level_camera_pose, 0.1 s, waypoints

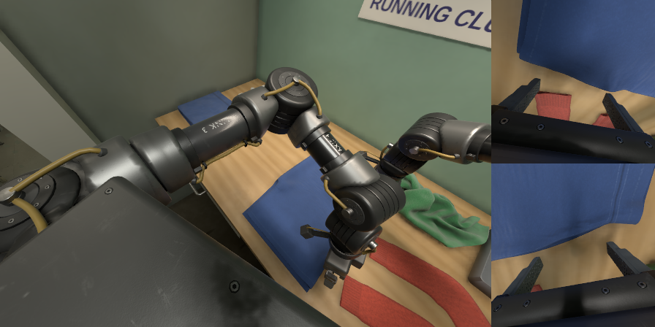R 413 553 302, 0 100 0, 60 0 80, 110. L 249 554 89, 19 97 -15, 60 0 80, 108. Base. Head 32 52. Camera 1445, 0 78 62, 100 0 0
R603638325500600500560500580110 L562638272519597485560500580108 B500500500 E500500

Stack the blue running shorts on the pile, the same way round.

R603637325 L560637275519597486560500580108 E498500
